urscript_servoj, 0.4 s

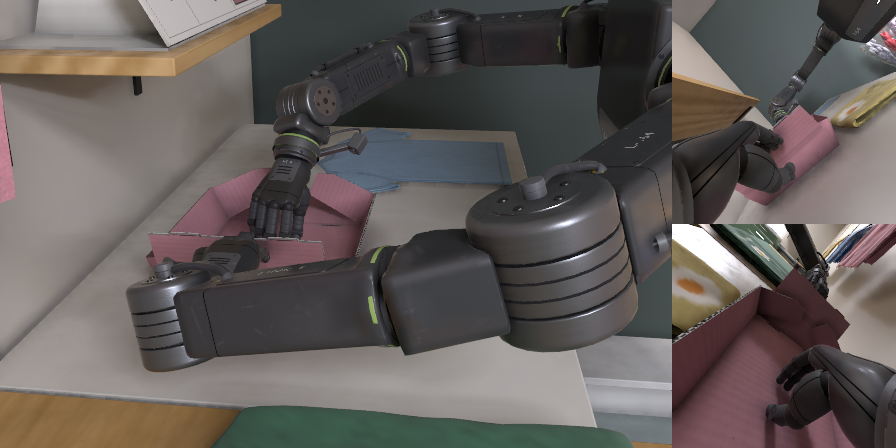R joints 83 34 -97 92 103 -42 -29, 526 -23 16, 2 6 -100, 21 98 6, 26, tips 13 20 104, 18 59 105, 4 59 105, -11 59 102, -23 60 92. L joints 75 57 -93 73 -12 71 76, 515 217 60, 0 -63 -77, 0 77 -63, 38, tips 16 -39 100, 17 -90 104, 3 -89 105, -11 -90 102, -23 -88 86. Torso joints 617. Base. Camera 326 925 429, 13 -92 -37, -99 -14 -1
servoj([1.4509, 0.5990, -1.6844, 1.5989, 1.7898, -0.7378, -0.5109]) # right
rq_move(173) # right
set_thumb([0.013, 0.020, 0.104]) # right
set_index([0.018, 0.059, 0.105]) # right
set_middle([0.004, 0.059, 0.105]) # right
set_ring([-0.011, 0.059, 0.102]) # right
set_little([-0.023, 0.060, 0.092]) # right
servoj([1.3044, 1.0015, -1.6202, 1.2770, -0.2165, 1.2308, 1.3279]) # left
rq_move(136) # left
set_thumb([0.016, -0.039, 0.100]) # left
set_index([0.017, -0.090, 0.104]) # left
set_middle([0.003, -0.089, 0.105]) # left
set_ring([-0.011, -0.090, 0.102]) # left
set_little([-0.023, -0.088, 0.086]) # left
set_torso([0.617])
set_base([0.000, 0.000, 0.0000])

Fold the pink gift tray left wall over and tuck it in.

servoj([1.4346, 0.6003, -1.6839, 1.5927, 1.7927, -0.7264, -0.5262]) # right
rq_move(151) # right
set_thumb([0.012, 0.014, 0.105]) # right
set_little([-0.023, 0.061, 0.092]) # right
servoj([1.3207, 0.9774, -1.6413, 1.3197, -0.1655, 1.1806, 1.3223]) # left
rq_move(134) # left
set_middle([0.003, -0.090, 0.105]) # left
set_torso([0.616])
